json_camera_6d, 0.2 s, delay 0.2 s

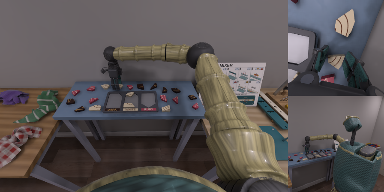R -195 -80 864, 0 72 69, 6 -69 72, 54. Head -16 44. Camera 566, 0 -72 -69
{"arm": {"position": [-0.195, -0.080, 0.864], "rotation": [-0.998, -0.045, 0.041, 0.061, -0.689, 0.722], "gripper": 0.054}, "head": [-0.281, 0.763]}

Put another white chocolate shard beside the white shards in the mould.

{"arm": {"position": [-0.195, -0.080, 0.864], "rotation": [-0.998, -0.045, 0.042, 0.062, -0.690, 0.722], "gripper": 0.041}, "head": [-0.280, 0.763]}
